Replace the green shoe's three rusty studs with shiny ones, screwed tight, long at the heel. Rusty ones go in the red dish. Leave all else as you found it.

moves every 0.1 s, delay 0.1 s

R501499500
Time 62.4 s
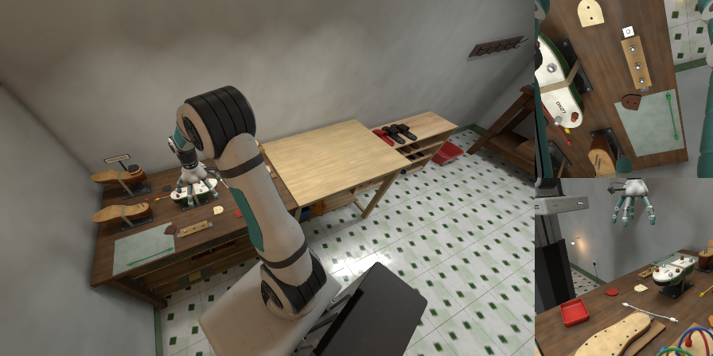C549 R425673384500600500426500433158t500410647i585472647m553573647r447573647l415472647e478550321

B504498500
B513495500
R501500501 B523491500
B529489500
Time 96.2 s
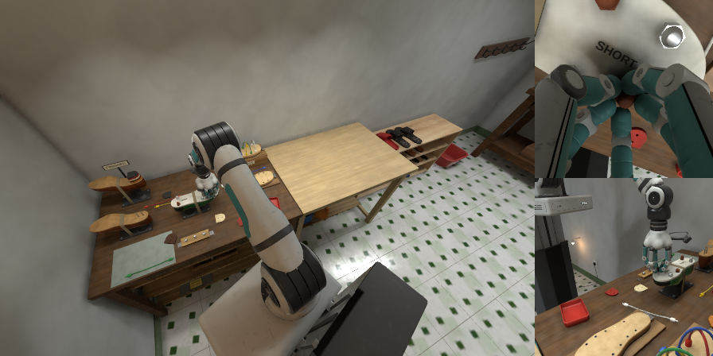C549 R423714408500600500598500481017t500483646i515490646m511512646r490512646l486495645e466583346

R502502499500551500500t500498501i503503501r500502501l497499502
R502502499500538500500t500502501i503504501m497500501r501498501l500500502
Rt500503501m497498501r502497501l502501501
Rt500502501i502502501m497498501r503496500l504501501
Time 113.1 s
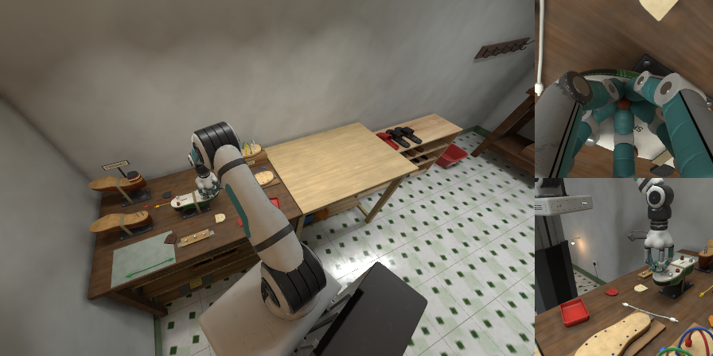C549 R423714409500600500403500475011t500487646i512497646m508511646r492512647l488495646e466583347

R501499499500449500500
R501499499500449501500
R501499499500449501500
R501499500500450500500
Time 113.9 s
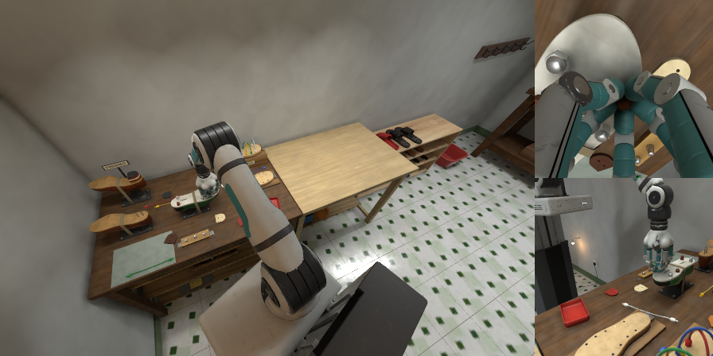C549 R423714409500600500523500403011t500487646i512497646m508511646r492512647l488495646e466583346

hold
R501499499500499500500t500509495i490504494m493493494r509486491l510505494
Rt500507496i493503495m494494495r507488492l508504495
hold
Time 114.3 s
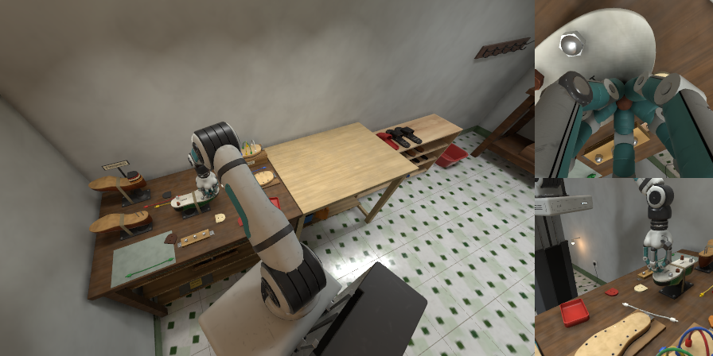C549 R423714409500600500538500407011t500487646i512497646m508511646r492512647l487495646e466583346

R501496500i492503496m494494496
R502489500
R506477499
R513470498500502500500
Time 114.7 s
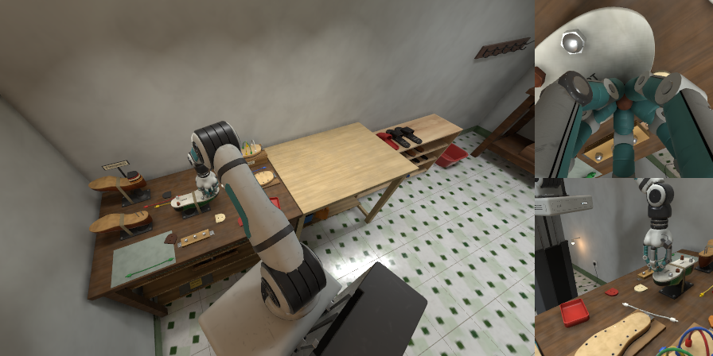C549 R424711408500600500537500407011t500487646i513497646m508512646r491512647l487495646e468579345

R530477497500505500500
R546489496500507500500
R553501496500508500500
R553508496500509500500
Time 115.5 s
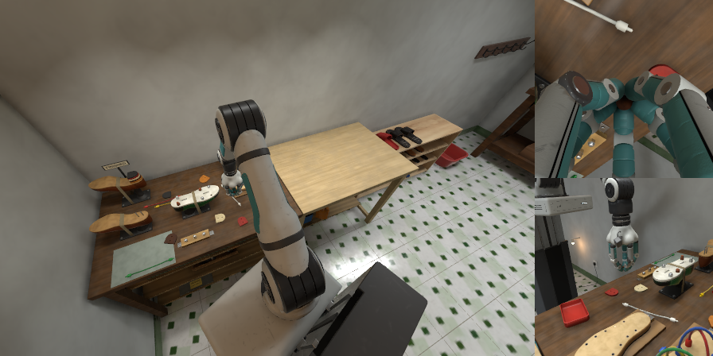C549 R461709405500600500516500401011t500487646i513497647m508512646r491512647l487495647e487567346

R552515495500510499500
R552515495500511499500
R551515495500511500500
R550515495500511500500
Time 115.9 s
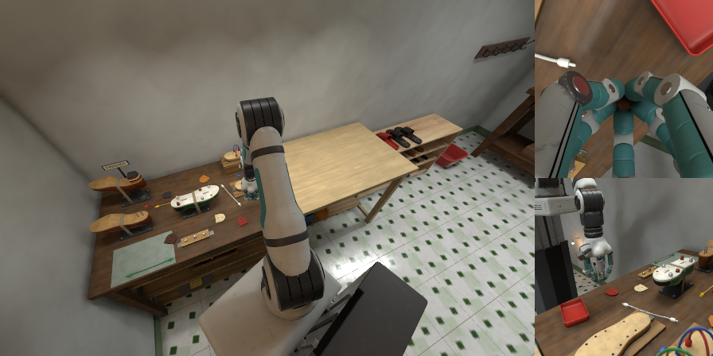C549 R484716403500600500499500400011t500487646i513497646m508512646r491512647l487495647e498568350

R546513495500510499500
R540511496500509499500
R530509496500507500500t501509495i492503495m493493495r510486490l509505494
R521506497500505500500t501508496i493503496m494494496r509487491l508505495
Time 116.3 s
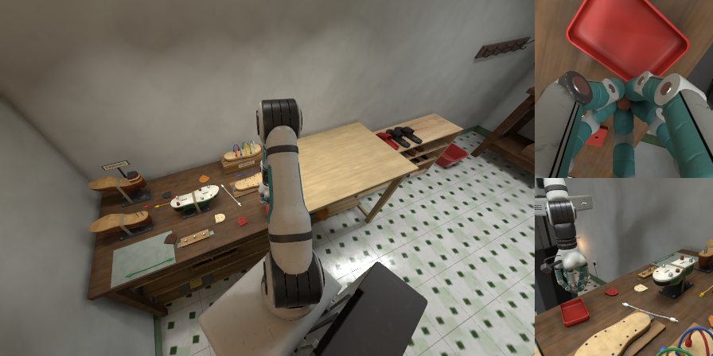C549 R503722402500600500484500401011t500487646i513497646m508512646r491512647l487495647e507570353

R511502498t501508496
Rt501507496l507505496
R500498499501500499500t501507496
hold
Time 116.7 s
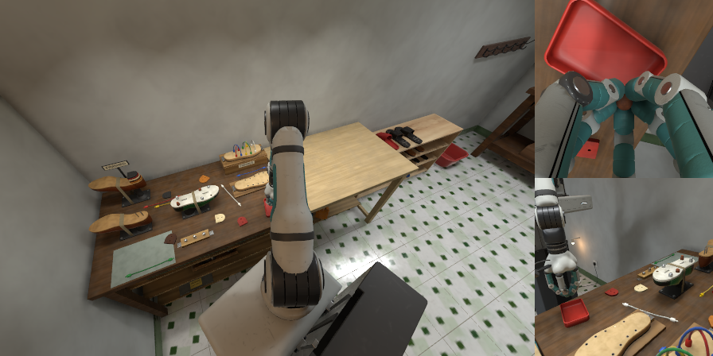C549 R507723401500600500481500402011t500487646i513497646m508512646r491512647l487495647e509570353

R500499499
hold
hold
R499499499
hold
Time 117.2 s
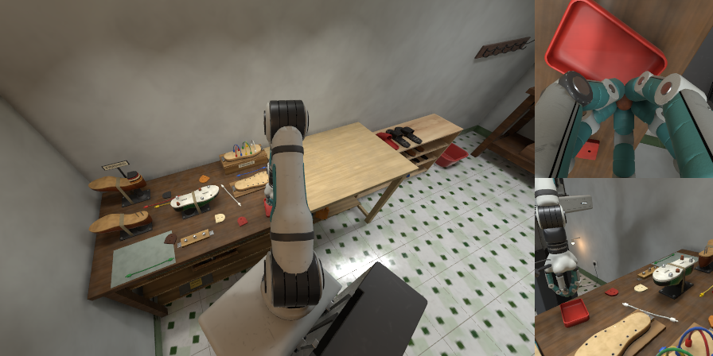C549 R507723401500600500481500402011t500487646i513497646m508512646r491512647l487495647e509570353

hold
R500501499
R498510499
R497521499500499500500
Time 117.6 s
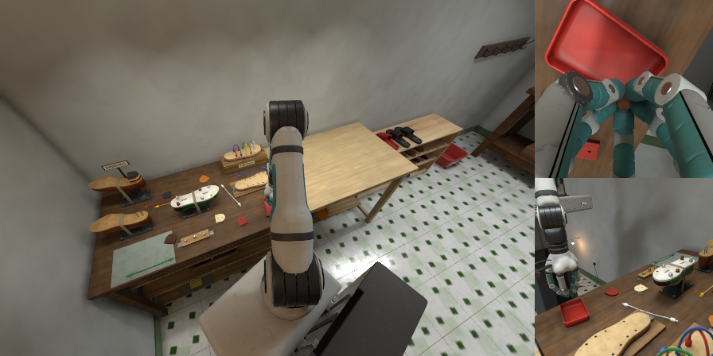C549 R506725402500600500481500402011t500487646i513497646m508512646r491512647l487495647e508572355

R497528499
R497528500
R499524499
R500518498t501506497i495502497m495495496r507490494l505503497
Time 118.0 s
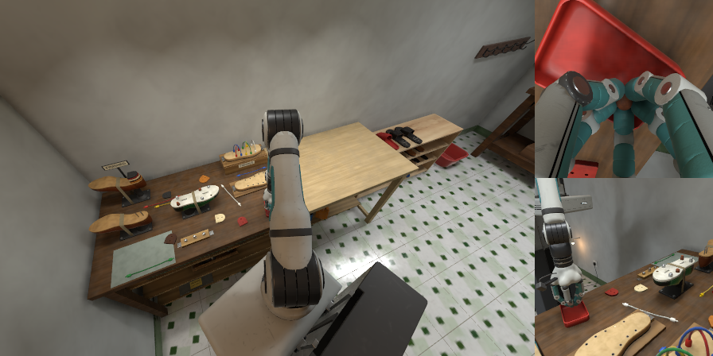C549 R505737401500600500482500402011t500487646i513497646m508512646r491512647l487495647e507582360

R500509498t500502499i498501499m498498499r502497498l502501499
Rt500499500i501500500m500501500r500501500l499500500
hold
Rt500499500i501500500m501501500r500500499l499500500
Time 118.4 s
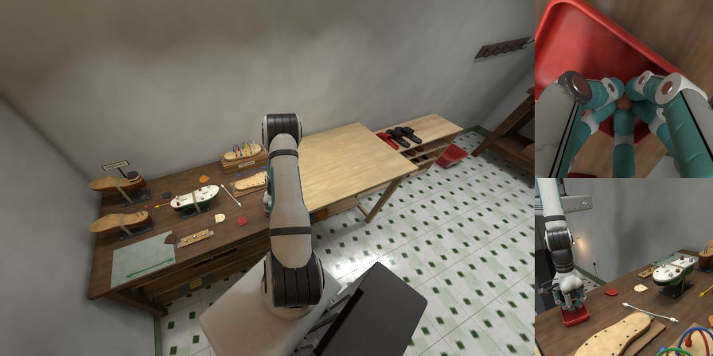C549 R505740401500600500482500402015t500486647i514497647m509513647r490514648l486495647e507584361

Rt500499500r500500499
Rt500497500i503499500m502502500r498502500l497499500
Rr498502500
hold
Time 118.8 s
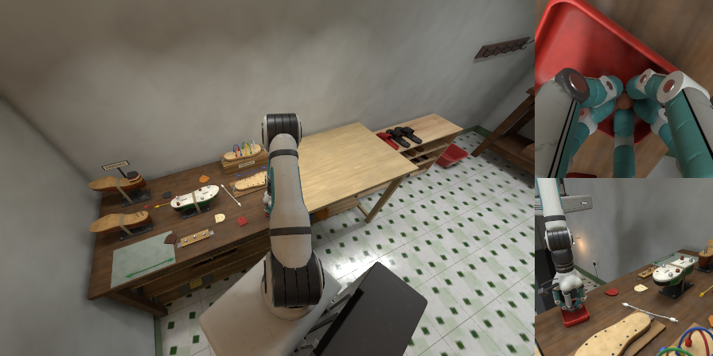C549 R505740401500600500482500402019t500484647i516496647m510514647r489515647l484494647e507583361

Rt500498500i502499500l499500500
R501497499i501499500
R501483499r500499500
R500469499i500499500
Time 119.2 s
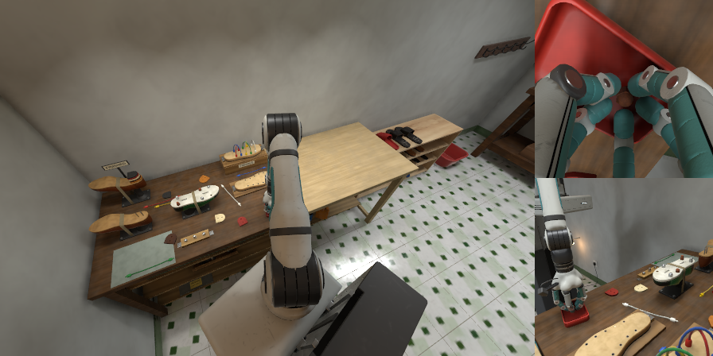C549 R505737401500600500482500402021t500482646i518495647m511515647r488516647l483494647e507581359

R500464499
R500468499
R500481499
hold
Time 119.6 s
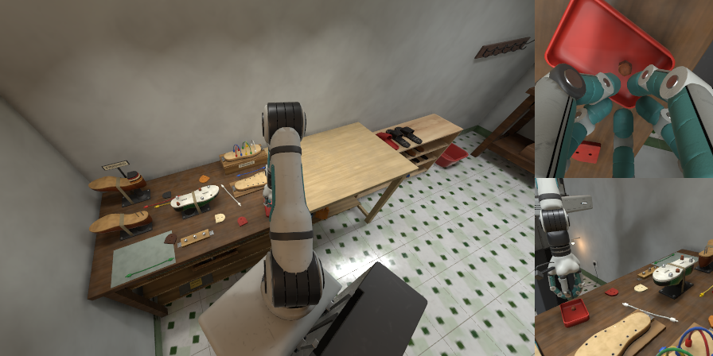C549 R505724402500600501482501402021t500482647i517495647m511515647r489515647l483494647e508571354

hold
hold
hold
hold
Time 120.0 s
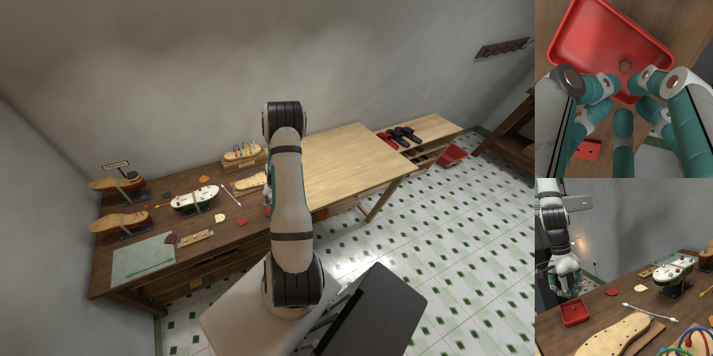C549 R505724401500600500482500402021t500482647i517495647m511515647r489515647l483494647e508571354

Rl499500500
Rt500491504i512496504m505507503r495507503l488497504
Rt500469507i541486507m518525506r482525506l459487507
Rt500446504i574476496m532544504r468544504l426476496
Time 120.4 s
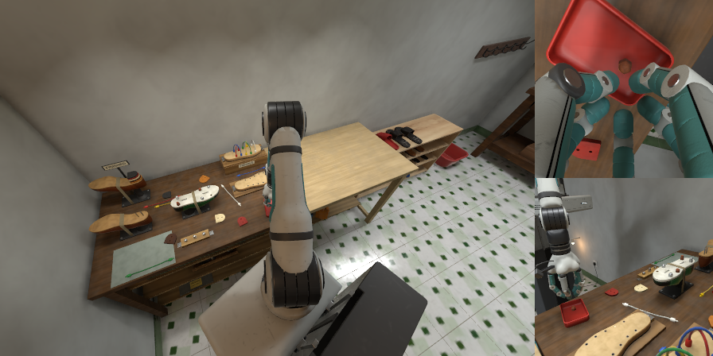C549 R505725401500600500482500402041t500470651i530490651m516523650r483522650l470490652e508571354

Rt500443497i578474481m535549497r465548497l422475481
Rt500458493i555482478m526536493r474536493l445482477
Rt500479494i528491483l474492484
Ri513496490l488496491
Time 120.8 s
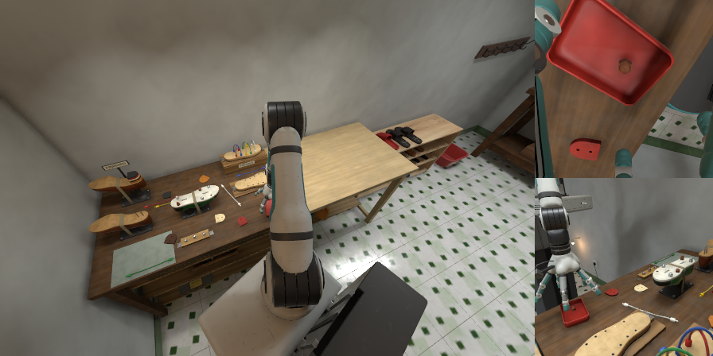C549 R505725401500600500482500402158t500412647i607465635m551570648r449570648l394466635e508571354

Rl493498494
Rm501501500
R499499499t500504500m499498500r501499500
R491499495500497500500t500510500m497495500r503496500
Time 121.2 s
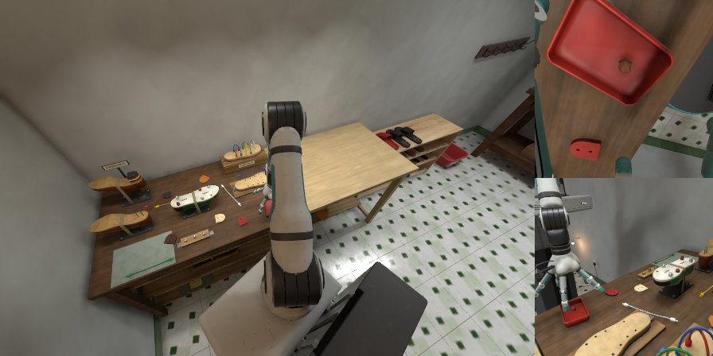C549 R505725401500600500482500402158t500411647i612463630m552572647r447572647l388464629e507571354

R480499490500494500500t500512500m495493500r505494500
R467498485500492500500t500510500m494492500r506493500
R458498482500490500500t500507500m494492500r506492500
R454499480500488501500t500506500m494491500r506492500
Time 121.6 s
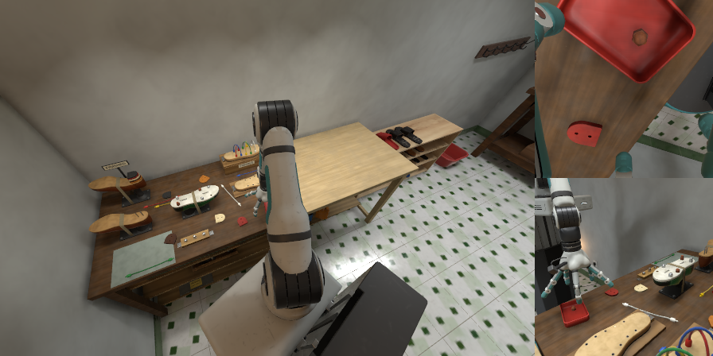C549 R491724396501600500494500400138t500425647i612463630m545562647r454563647l387464629e499570352

R453499480500487501500t500505500m494491500r506491500
R454499479500487500500t500505500m493491500r506491500
R454499479500487500500t500505500m493491500r506491500
R453499480500487501500t500506500m493491500r507491500
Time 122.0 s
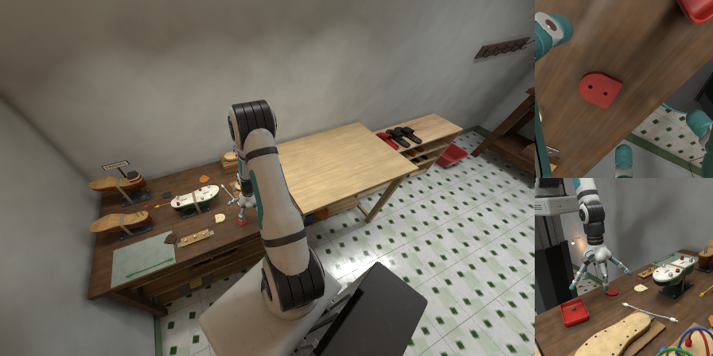C549 R470724387501600500514500401116t500431647i612463630m538552647r461553647l387463629e486569347

R453499480500487501500t500507500m493491500r507491500
R454499480500487501500t500508500m493490500r507491500
R454499480499488501500t500508500m493490500r507491500
R454499480499488500500t500508499m493490497r507491499
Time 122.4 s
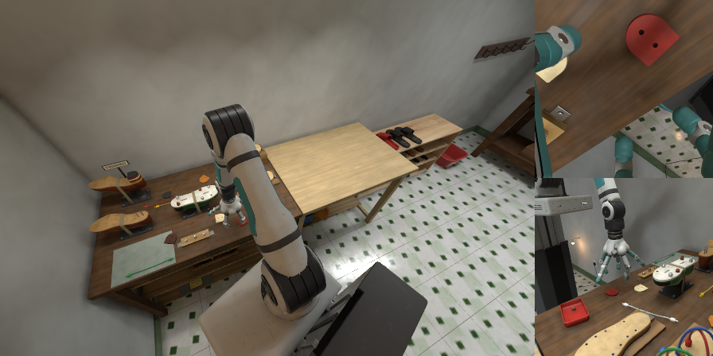C549 R449724378500600500534500406091t500440647i612463630m529541647r470542647l387464629e473569342

R454499480500488500500t500508500m493490493r507491495
R454499480500488501500t500509500m493491490r507490491
R455499480500489501500t500510500m494492489r506491489
R459501482500490501500t500511496m494492492r506492490
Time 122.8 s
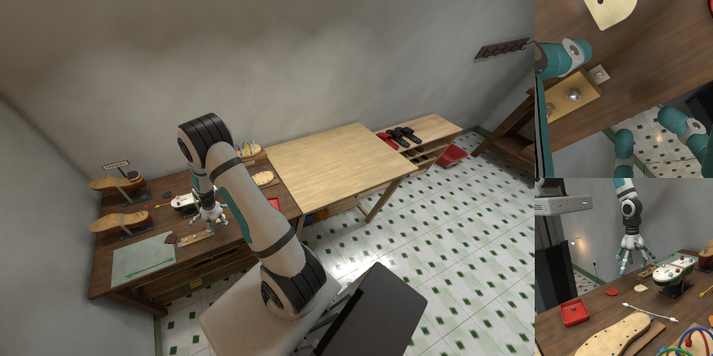C549 R429724370500600500550500414064t500451647i612463630m520528637r479530639l387464629e462571334

R465504485500491501500t500511492m494492496r506492494
R476507490500494501500t500511489m494491498r506491497
R486510494500497500500t500510490m497495500r506492499
R495507497t500510494m497496500r503496500
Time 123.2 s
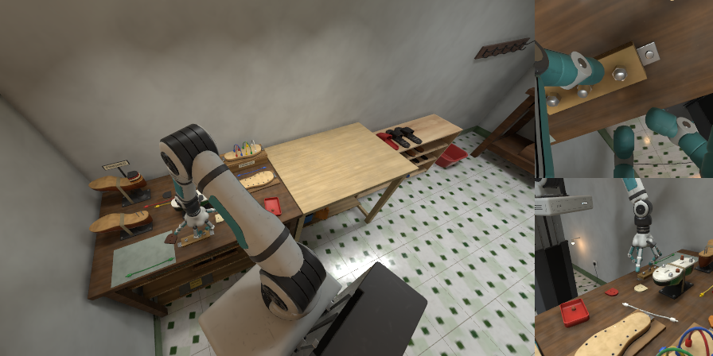C549 R417727365501600500559500419039t500466636i612463630m514519633r485520633l387463629e455576331

R500502499t500509497m497496500r503496500
R501499500500500501500t500507499r502497500
Rt500506500
Rt500505500
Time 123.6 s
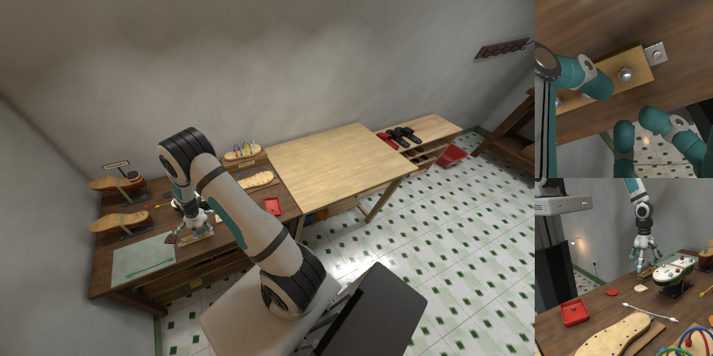C549 R416728364500600500559500419026t500476633i612463630m511516633r488516633l387463629e454577331

Rt500501499
Rt500503498i499500501m498498498r502497498l502501502
R502499500t500503500i501500499m500501500r500499500l500499500
R503499501t500502499i500500499m499499499r501499499l501500501
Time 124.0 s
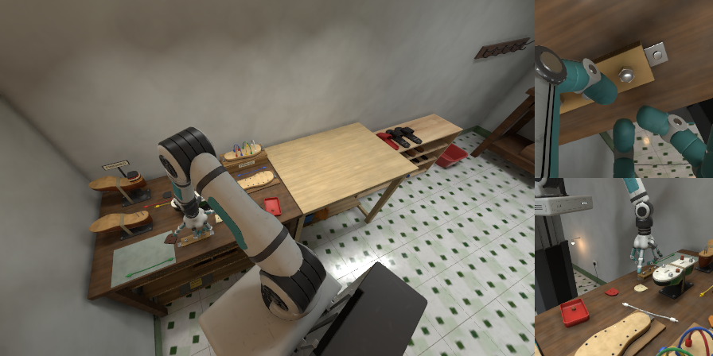C549 R416728365500600500559500419021t500480632i612463630m510515632r489514632l388464630e454577331

Rt500503498i498501502m499498498r502498498l504501503
Rt500500501i502499498m501501501r500501501l499500500
Rm501501501
Ri503499497
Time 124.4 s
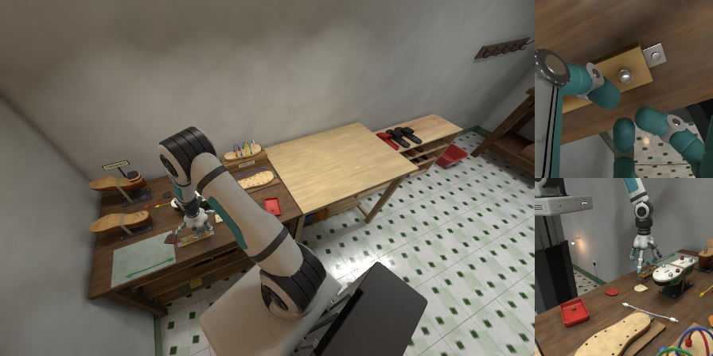C549 R417728365500600500559500419021t500481632i612463630m511515632r490514632l388463630e454577332

R501503499
R502512499
R502520500
R501524500
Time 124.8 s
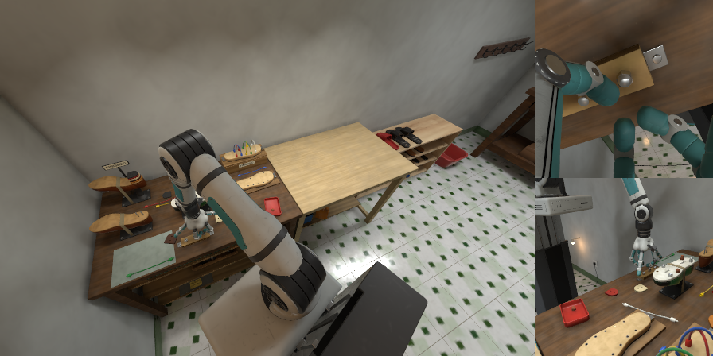C549 R417733365500600500559500419022t500480633i611464631m511515632r489515633l387463629e453581333

R501522500
R501518500
R502513499
R502508499
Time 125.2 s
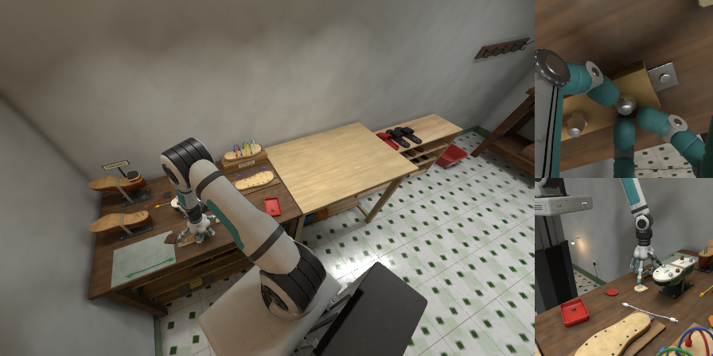C549 R417742364500600500559500419022t500480633i611464631m511515632r489515633l387463629e450588335

R501503500
R501502500r499500500
Rt500501500m500499500r500499500
R501502500499500500500t500504501m498497501r502496501
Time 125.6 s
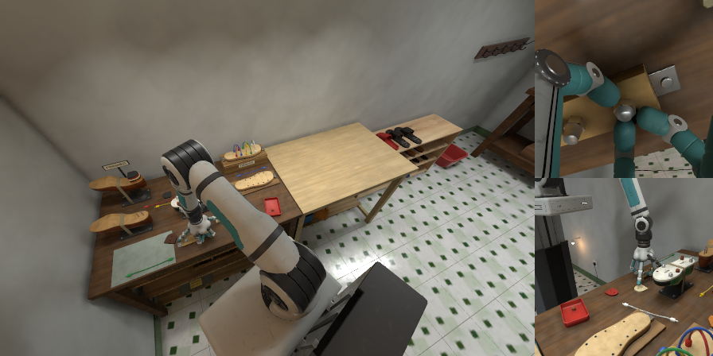C549 R416743365500600500559500419021t500481632i611464631m511515632r490515632l387463629e450588335

hold
Rt500504501m498497501
Rt500504500m497496500r502496500
Rt500501499i501500499m499499499r501499499l501500501
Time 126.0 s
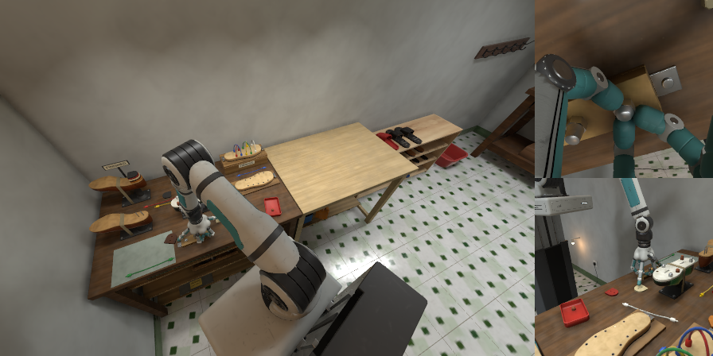C549 R416743365500600500559500419013t500486633i611464631m509512633r492512633l387463629e450588336

Rt500501498i499501501m499499498r501499498l506502505
Ri497501503
Ri496501503l506502505
Rt500501500i497501503m499499500r501499500l506502505
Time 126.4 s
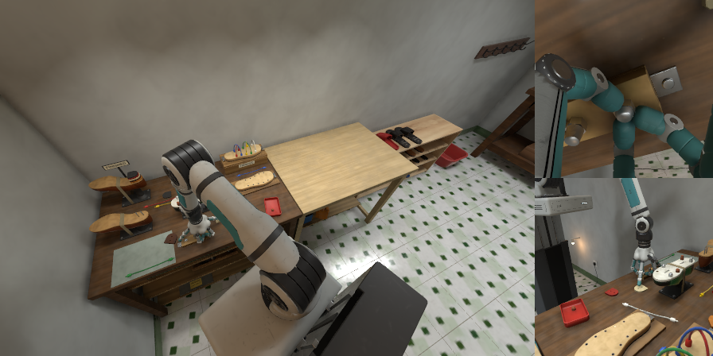C549 R416743365500600500559500419013t500486631i607465634m509512631r492511631l391464632e450589336

hold
R502500499i496501503l506502505
R502498499
R502494500i498501502l506502505
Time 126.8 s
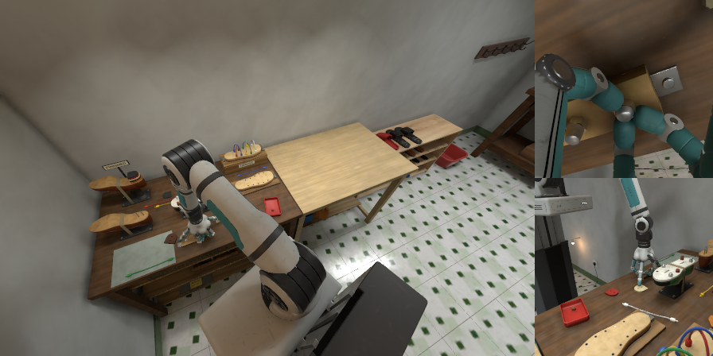C549 R416743365499600499559500419013t500485632i603466637m509512632r492511632l393465634e450588335

R502484500i498501501
R502473501i500500499l503501502
R502463504i501499499l499500499
R503457508500502500500i499500500
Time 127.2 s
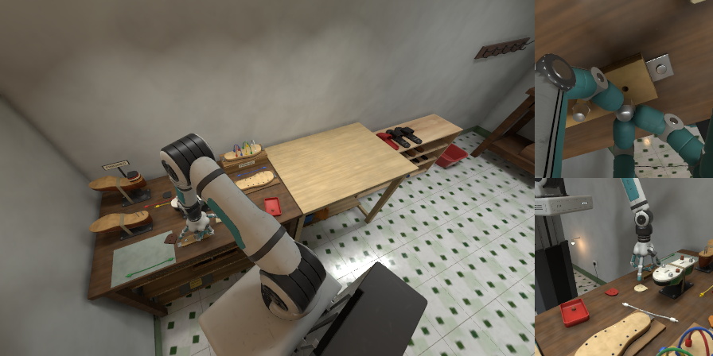C549 R417732365500600500559500419013t500485632i602467638m509512632r492511632l398467638e454580333

R504457517500510500500l501500500
R505460526500519500500
R505464532500523500500
R506467535500523500500t500502499i500500501l501501501
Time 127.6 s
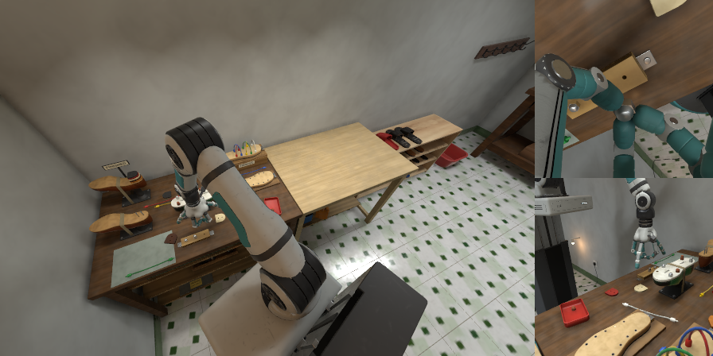C549 R418714376499600500537500407013t500485632i600467638m509512632r492511632l399467638e461570333

R507469536500523499500i499501501m499498499l502501501
R506471537500523499500i498501502l502501502
R506481541500524500500i498501501l502501502
R507493544500524500500i498500501
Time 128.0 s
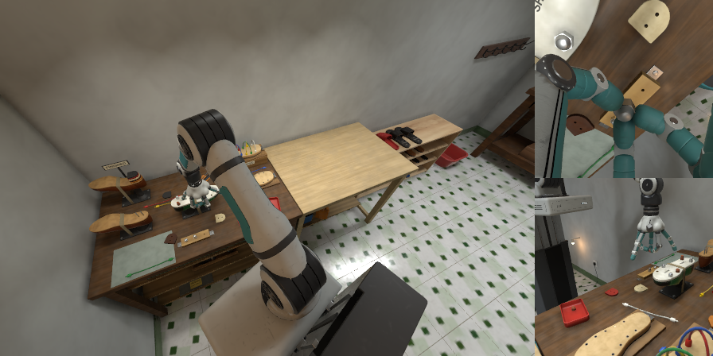C549 R421703393500600500502500400013t500485632i599468640m509512632r492512632l401468640e467569337

R507502541500523500500r501498499
R506506534500521500500
R505509522500515500500
R503512511501508500500r501499499l499499499
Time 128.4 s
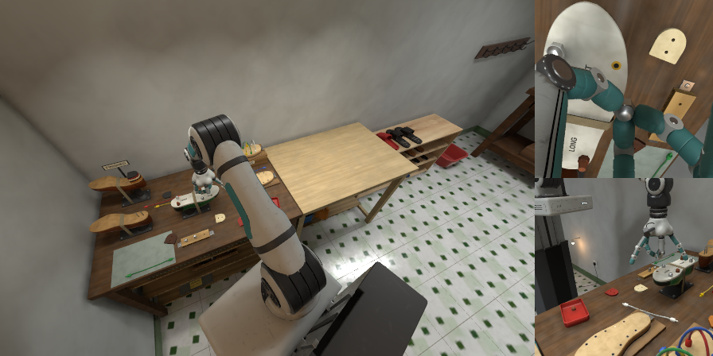C549 R423705408500600499471499404013t500485632i598468640m509512632r492511632l402468641e468577344

R501509503i501500499m499499499
Ri502500499l498499498
Ri503499498
hold
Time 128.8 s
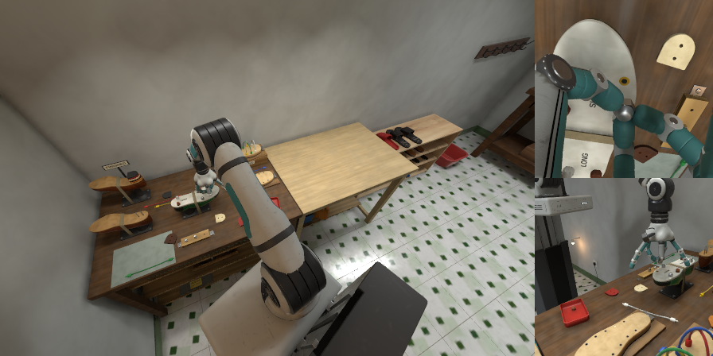C549 R423708409500600500469500405013t500485632i600467639m509512632r492511632l400467639e468579345

hold
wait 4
R500508499
R500517499
R501519499
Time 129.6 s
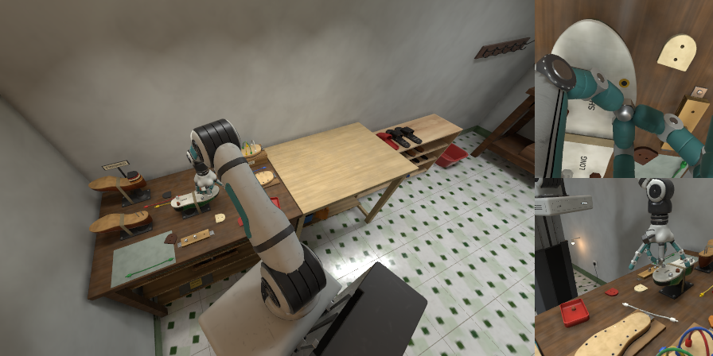C549 R423712409500600500469500405013t500485632i601467638m509512632r492511632l400467639e467581346

R501516499
R501511499500500501500
R501507499
hold
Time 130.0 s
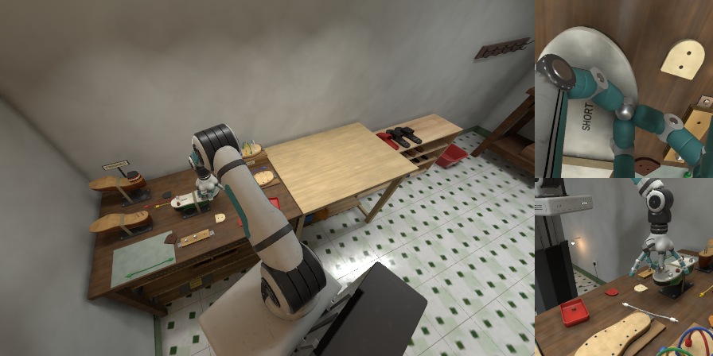C549 R423717408499600500469500405012t500485632i601467638m509512632r493511631l400467639e466585347

Rr500500501l499500499
Rm499498499l499500500
Ri499501501l500500501
Rr500499500l501500501
Rt500501500i499500500m500499500r500500499
Rt500499500i500499499m500501500r500501500l501500500
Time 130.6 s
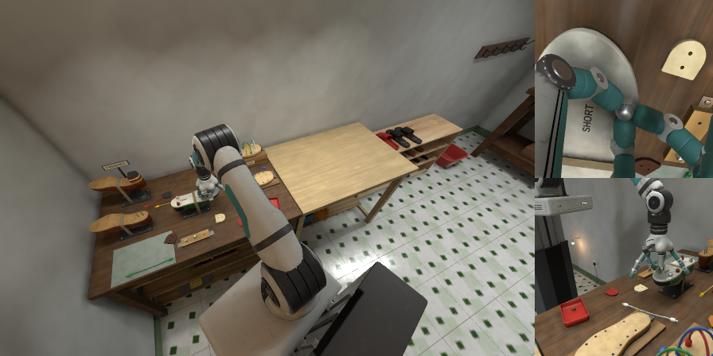C549 R423717408499600500469499405013t500485632i600467639m509512632r493511631l400467639e466585347

Ri501499499m501501500r499501500
Rt500499500m501501500l499500499
Rt500499500m501501500r498502501
Rt500496500m502503500r497504501
Rr496505501
Rm501502500r496506501
hold
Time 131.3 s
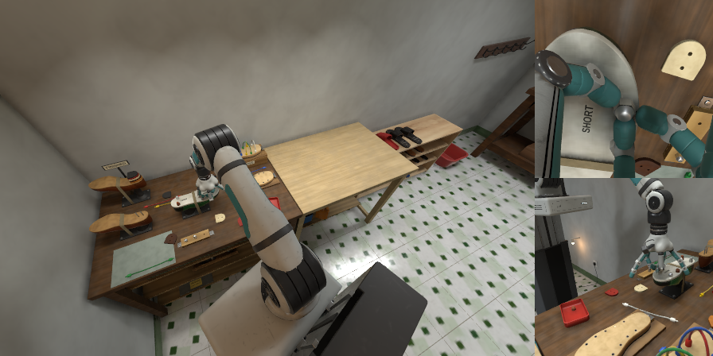C549 R423718408499600500469499405019t500481632i601467638m511515632r492512630l399467638e466585347

Rr496506503
Rr496506503
Rr495506504
Rr495507504
R500496498
R499484498r495507505
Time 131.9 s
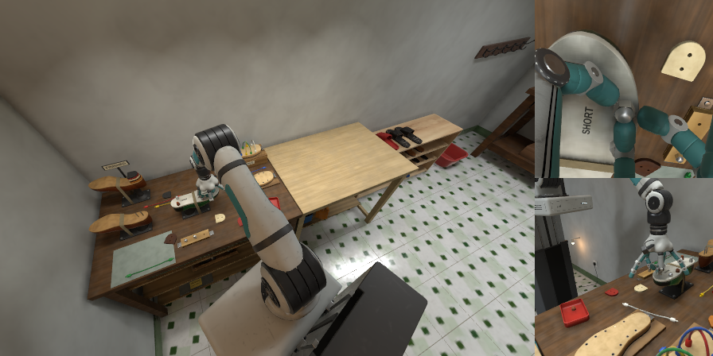C549 R423717408499600500469499405021t500480632i601467638m511516632r491515630l399467638e466585347

R499471499r495506504
R501466499i504499498r499500501l496499497
R502469500i508498495r501497499l492497494
R501482500i508498494l491497493
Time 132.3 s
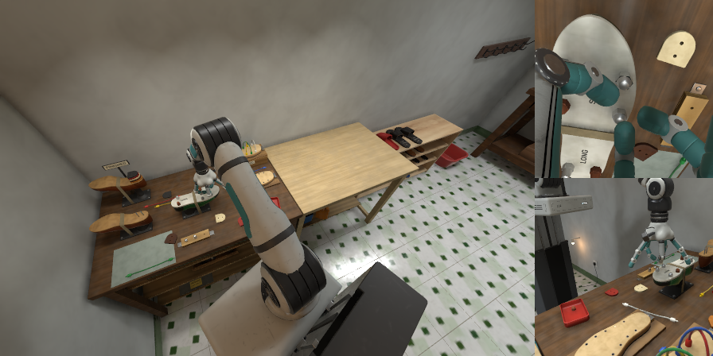C549 R423704408499600500469500405025t500480632i606465636m511516632r487518634l396466636e468576344

R501494500i506498495l493498494
Rm501501500r501499499l495499496
Ri504499496l497499497
Rm501501501
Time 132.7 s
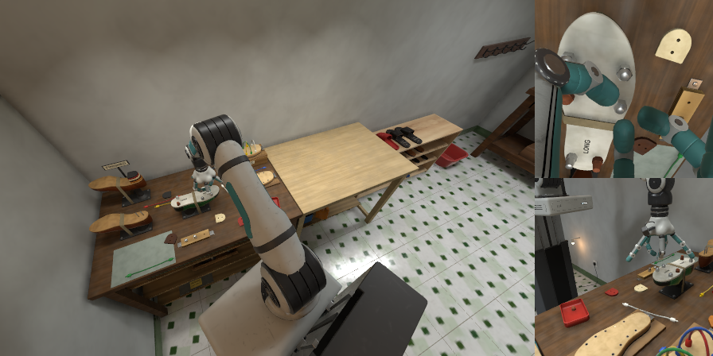C549 R423703408500600500469500405024t500480632i611464631m512516632r488516633l388464630e469576343

Rt500492507i498501502m505507507r495506507l503501503
Rt500470516i489504509m517524516r483524516l511504509
Rt500449516i479507514m532543516r468544516l521507514
Rt500444507i477507514m533545508r467545507l523507514
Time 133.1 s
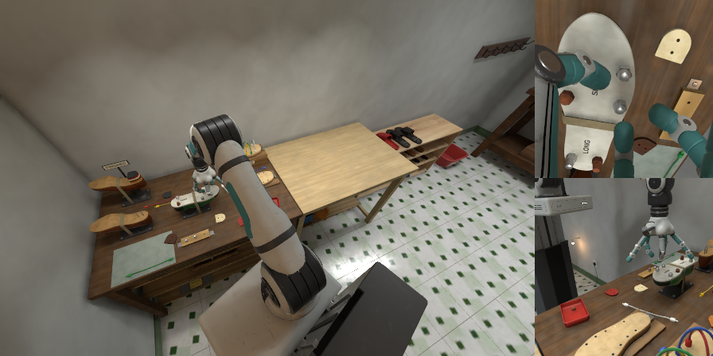C549 R423703408500600500469500405079t500452648i602467638m527538648r473538649l398467638e469576343

Rt500459498m525535498r475535498
Rt500478496
hold
hold
